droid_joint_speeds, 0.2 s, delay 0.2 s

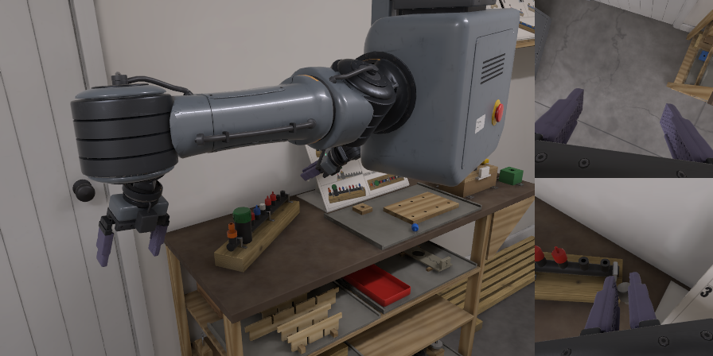R joints 62 73 -107 110 12 -29 -117, 542 -345 158, 82 13 -56, 34 -90 28, 16. L joints 124 82 -129 127 -75 -19 -58, 407 433 269, 31 16 -94, -14 -97 -21, 94. Torso joints 754. Base. Camera -290 824 692, 61 -71 -36, -77 -64 -5

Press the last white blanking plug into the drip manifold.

[-0.39, -0.65, 0.10, -0.67, 0.87, 0.32, 0.23, 0.91, 0.00, 0.00, 0.00, 0.00, 0.00, 0.00, 0.00, 0.00, 0.000, 0.000, 0.000, 0.00]
